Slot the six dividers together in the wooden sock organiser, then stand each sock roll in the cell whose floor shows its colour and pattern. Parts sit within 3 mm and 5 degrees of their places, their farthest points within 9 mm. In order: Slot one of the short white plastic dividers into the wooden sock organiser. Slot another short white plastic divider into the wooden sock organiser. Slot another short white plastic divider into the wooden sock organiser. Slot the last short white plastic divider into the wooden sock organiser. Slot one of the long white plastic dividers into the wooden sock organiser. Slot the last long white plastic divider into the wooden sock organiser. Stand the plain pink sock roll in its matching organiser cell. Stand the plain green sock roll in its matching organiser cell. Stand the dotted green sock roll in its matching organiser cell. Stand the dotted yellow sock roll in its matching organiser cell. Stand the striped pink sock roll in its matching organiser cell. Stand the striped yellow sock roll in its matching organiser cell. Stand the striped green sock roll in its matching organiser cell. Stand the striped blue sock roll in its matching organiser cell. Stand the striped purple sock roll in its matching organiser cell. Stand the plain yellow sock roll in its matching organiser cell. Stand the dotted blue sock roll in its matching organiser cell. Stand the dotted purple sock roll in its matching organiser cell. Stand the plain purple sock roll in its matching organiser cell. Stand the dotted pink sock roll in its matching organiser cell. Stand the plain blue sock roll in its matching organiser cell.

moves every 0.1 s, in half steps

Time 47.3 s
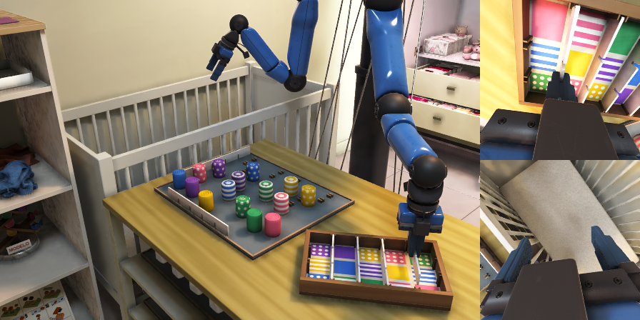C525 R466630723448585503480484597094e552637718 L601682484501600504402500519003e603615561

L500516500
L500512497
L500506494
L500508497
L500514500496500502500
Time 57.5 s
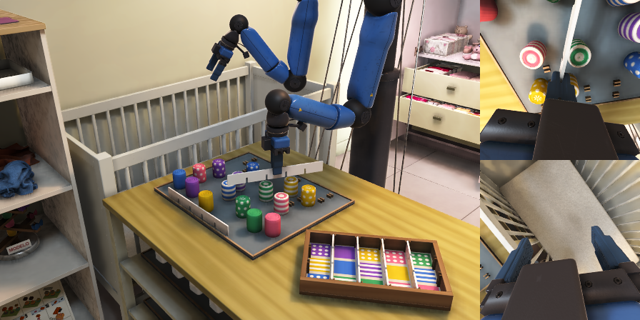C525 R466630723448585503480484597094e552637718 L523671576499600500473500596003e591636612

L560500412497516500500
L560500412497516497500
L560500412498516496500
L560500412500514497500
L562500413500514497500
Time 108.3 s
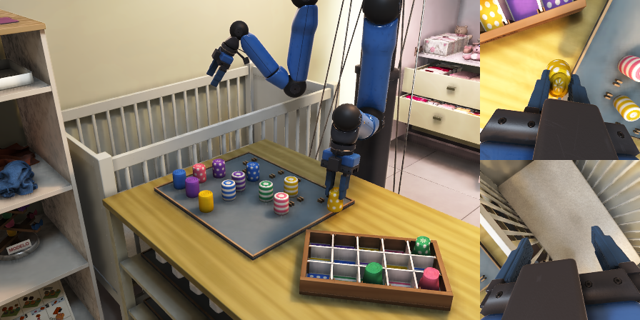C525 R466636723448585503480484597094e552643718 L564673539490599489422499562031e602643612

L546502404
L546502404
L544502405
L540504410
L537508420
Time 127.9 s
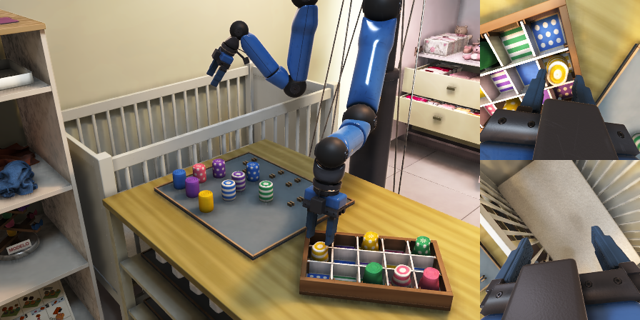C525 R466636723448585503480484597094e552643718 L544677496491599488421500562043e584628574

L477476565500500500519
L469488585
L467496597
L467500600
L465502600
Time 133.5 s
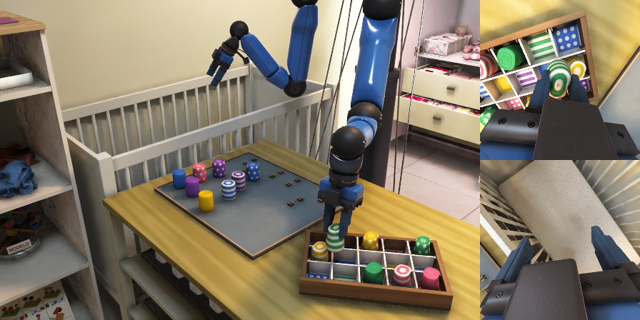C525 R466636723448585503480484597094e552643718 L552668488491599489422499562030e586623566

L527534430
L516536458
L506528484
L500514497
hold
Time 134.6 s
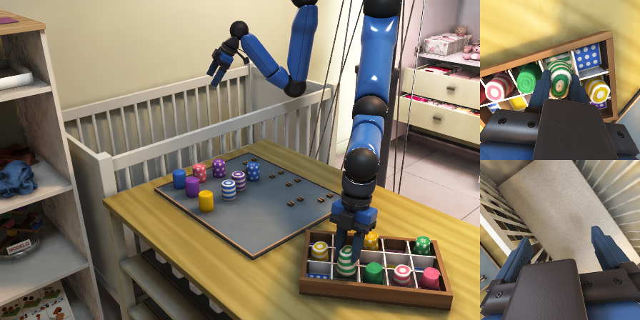C525 R466636723448585503480484597094e552643718 L558676475491599488422500562030e587616558

L499528501
L499538501
L500538500
L500530500
L500518500499500501513
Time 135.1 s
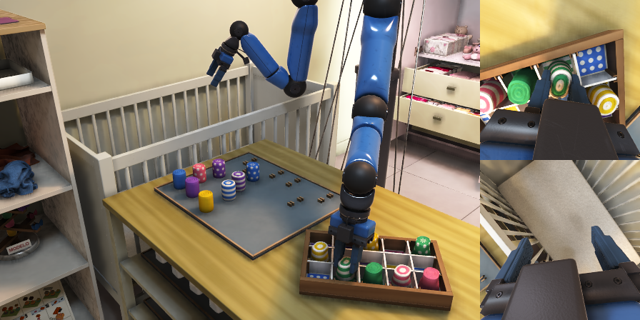C525 R466636723448585503480484597094e552643718 L557685475491599489422500562030e586615558

L500508500
L500504500
hold
hold
hold
hold
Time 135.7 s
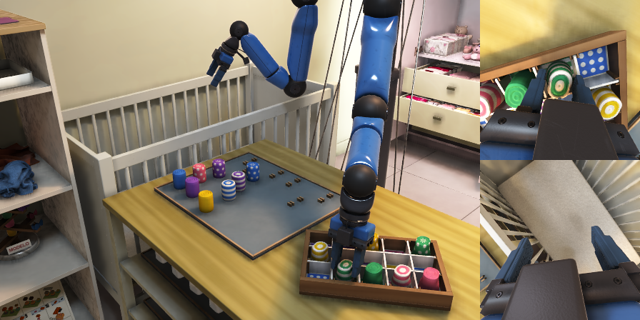C525 R466636723448585503480484597094e552643718 L557687475490599488422500562043e586615558

L501484501
L501468501
L501460501
L496458507
L482470527501500499500
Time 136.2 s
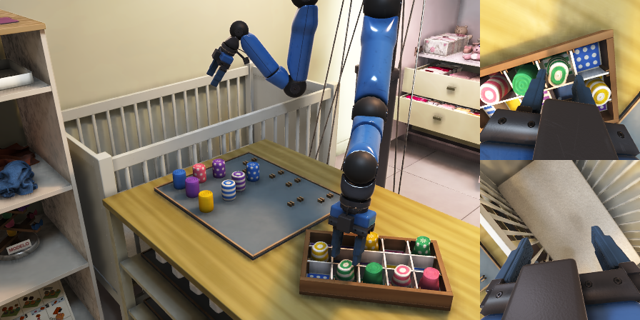C525 R466636723448585503480484597094e552643718 L556678477490599488422500562043e587617559

L467486549501500499519
L453496571503500497500
L443498585
L440500591504500498500
L440500591504500498500
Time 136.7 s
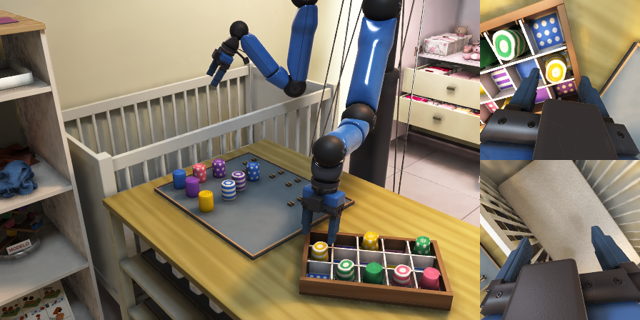C525 R465636723448585503480484597094e552643718 L542677498492599490422500562062e583627573

L439500590504500498500
L440502591504500498500
L440502591504500498500
L439500593504500498500
L437500591504500498500
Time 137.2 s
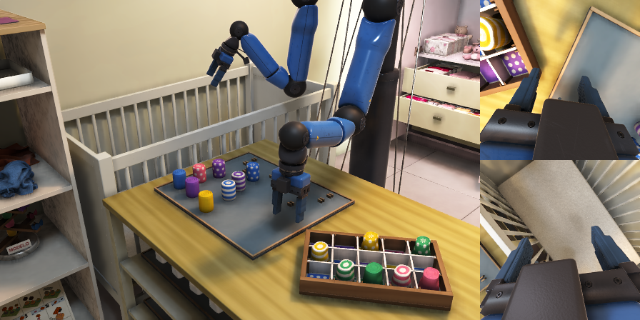C525 R466636723448585503480484597094e552643718 L527677522494600493421500562062e579633587

L439500590505500497500
L440500591
L440498591504500498500
L440500591504500498500
L439500590504500498500
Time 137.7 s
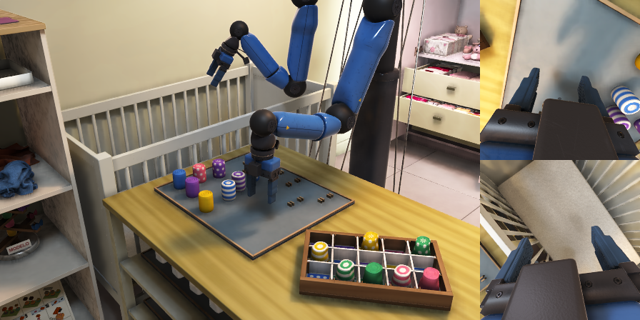C525 R466636723448585503480484597094e552643718 L508677550497600496421500562062e574634597

L439500590504500498500
L440500591504502498500
L440500591504502498500
L440500588504500498500
L443504585
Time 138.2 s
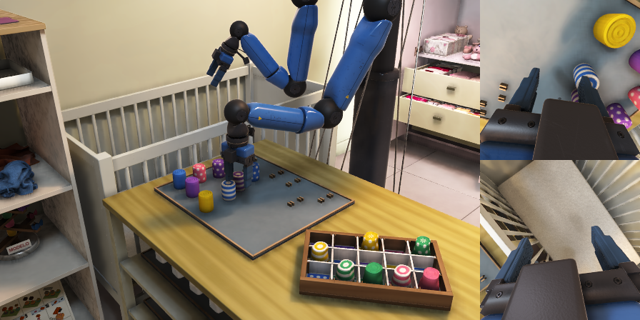C525 R466636723448585503480484597094e552643718 L493677573499600499422500562062e566632604

L448508577501500499500
L465512554
L479512530501500501500
L492508512
L500502503
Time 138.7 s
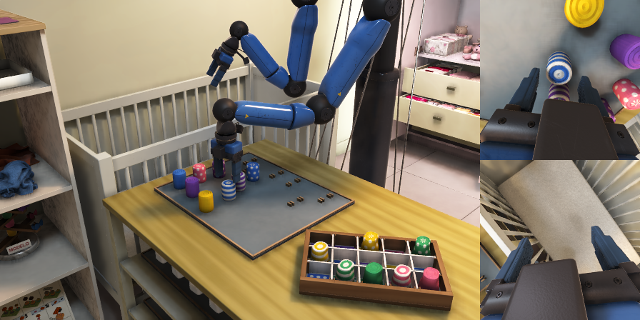C525 R465636723448585503480484597094e552643718 L484680586500600500422500562062e560630608

hold
hold
L500518497
L500538497
L501540499
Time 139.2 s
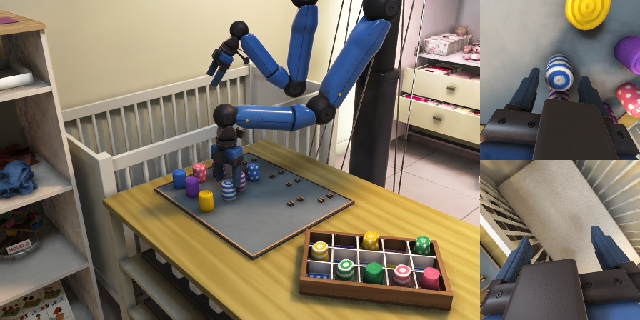C525 R465636723448585503480484597094e552643718 L484685585500600500422500562062e561630607

L501532499500500500468
L500518500
L500506500
hold
hold
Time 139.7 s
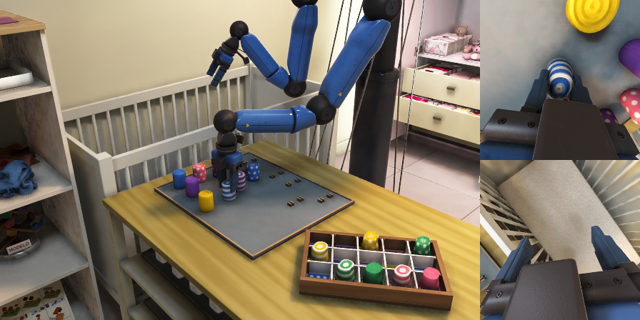C525 R466636723448585503480484597094e552643718 L484689585500600500422500562031e561631607

hold
hold
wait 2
L500486500
L503466500
L511442491
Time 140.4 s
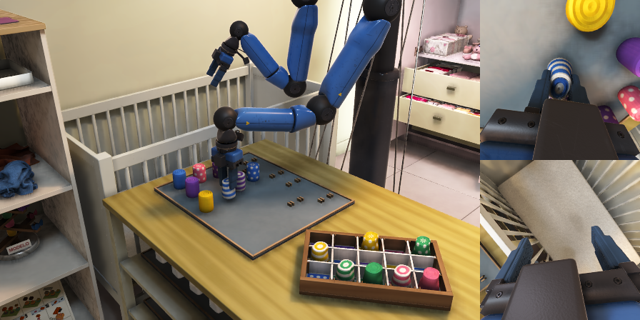C525 R465636723448585503480484597094e552643718 L484685585500600500422500562030e561631608

L526426480
L549432460
L569450444500500500500
L580470435499500501500
L584486430497500503500
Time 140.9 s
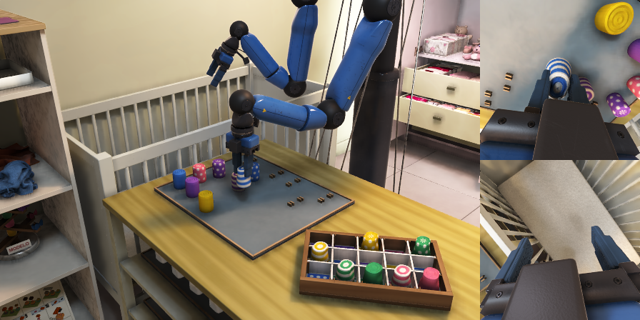C525 R465636723448585503480484597094e552643718 L499670573498600499422499562030e570634604

L585496429496500504500
L582498429496500504500
L582500429496500502500
L584500430496500502500
L584500430496500502500
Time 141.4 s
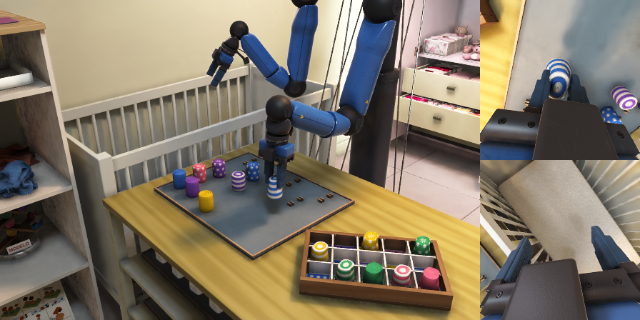C525 R466636723448585503480484597094e552643718 L520669555495600497422498562030e584639602

L585500429496500499500
L585500429
L584500430497500497500
L584500430
L584500430498500496500
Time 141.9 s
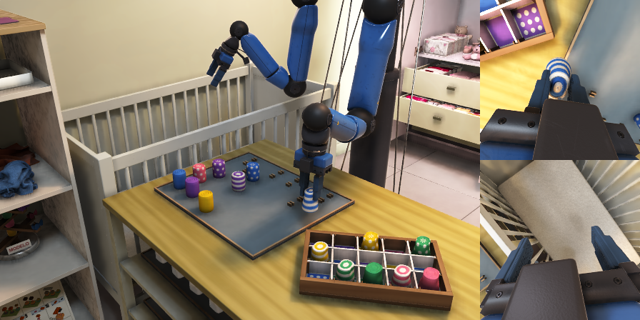C525 R466636723448585503480484597094e552643718 L546669533495600494422500562030e591639598

L585500429501500496500
L587500430501500496500
L585498431501500496500
L585498431504498496500
L585500431505498497500
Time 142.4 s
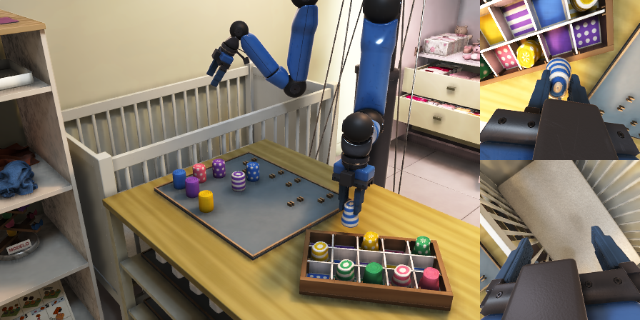C525 R466636723448585503480484597094e552643718 L570669514498600497421501562030e595637587

L584500433505500497500
L582498432
L584498430501500499500
L585500431
L582504432
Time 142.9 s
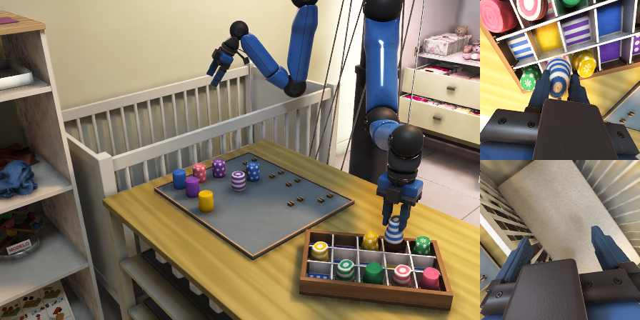C525 R466636723448585503480484597094e552643718 L594669494499600501421499562030e601629572

L577514435
L568524445
L543528464
L519526482
L504514496
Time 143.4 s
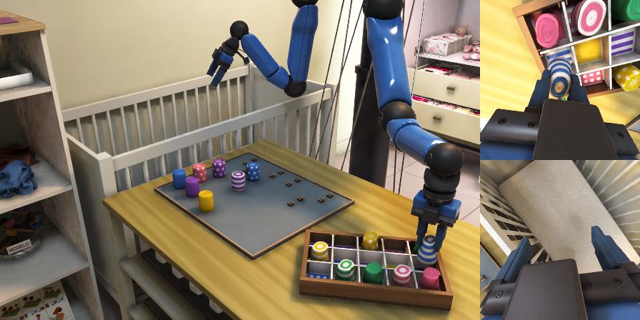C525 R466636723448585503480484597094e552643718 L609676482499600501421499562030e607622561

L500504500
hold
hold
L499514501
L499528501
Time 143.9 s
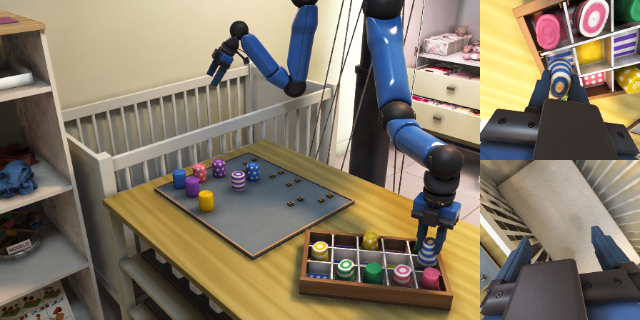C525 R466636723448585503480484597094e552643718 L609677482500600500421500562030e607622562

L499538499
L499540499
L499530501
L501518501500500500513
L500510500
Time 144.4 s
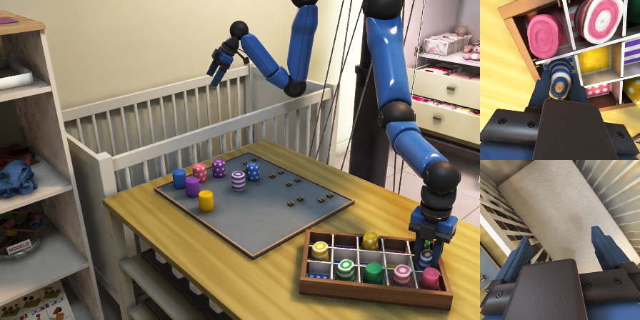C525 R466636723448585503480484597094e552643718 L608686482500600500421500562030e607622561

L500502500
hold
hold
hold
hold
hold
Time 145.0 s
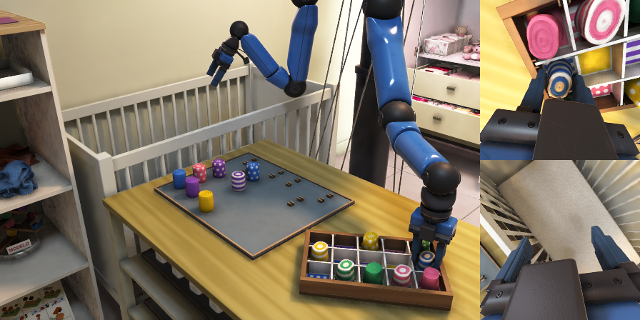C525 R466636723448585503480484597094e552643718 L608687482500600500421500562043e607622561

L500486500
L500470500
L499460501
L495458506
L481468521
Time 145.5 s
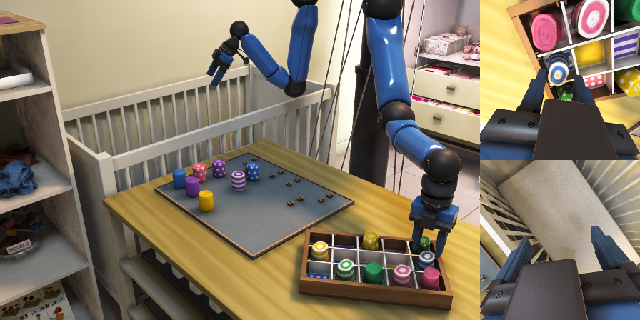C525 R466636723448585503480484597094e552643718 L608679482500600500421500562043e607622562

L463484539500500500519
L442494559
L429498571
L424500577
L424500579
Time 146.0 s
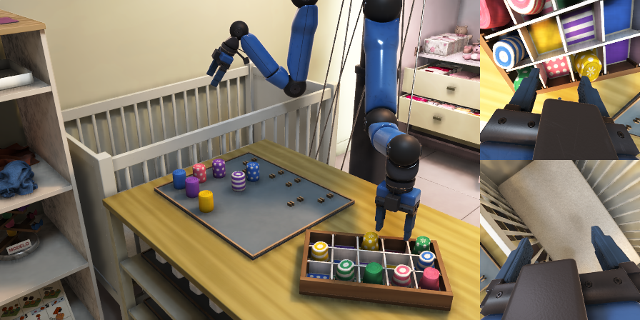C525 R466636723448585503480484597094e552643718 L592677499500600500421500562062e601632577

L425500578
L424502577
L424502577
L424500577
L424500577
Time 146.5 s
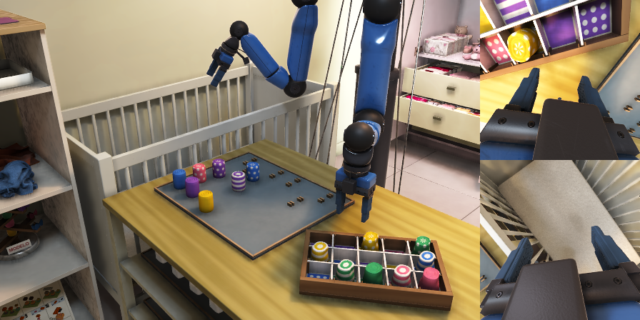C525 R466636723448585503480484597094e552643718 L568677523500600499421500562062e596639593

L424500577
L424500577
L424500577
L424500577
L424500577
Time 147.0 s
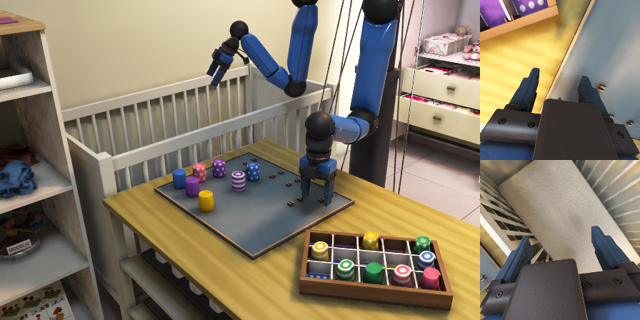C525 R466636723448585503480484597094e552643718 L547677544500600499421501562062e594641604

L424500577
L424500577500500503500
L424500577
L422500575
L422500575503500500500
